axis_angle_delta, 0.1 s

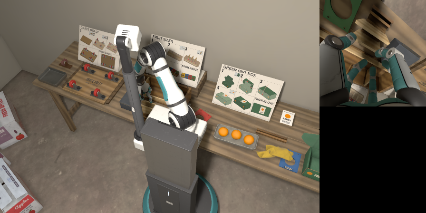R 333 407 164, 9 -3 -100, 36 93 1, 74, tips 0 -70 147, 21 -7 147, 19 26 147, -19 26 147, -21 -7 146. Base. Camera -729 -339 1653, 54 32 -78, 44 -90 -7

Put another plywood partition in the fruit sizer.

position: -1.9 -1.5 -0.2; rotation: -0.07 -0.01 1.00 8.4; gripper: 7.4; thumb: 0.0 0.0 0.0; index: 0.0 0.0 0.0; middle: 0.0 0.1 0.0; ring: 0.0 0.0 0.0; little: 0.0 0.0 0.0
base: 0.0 0.0 0.0
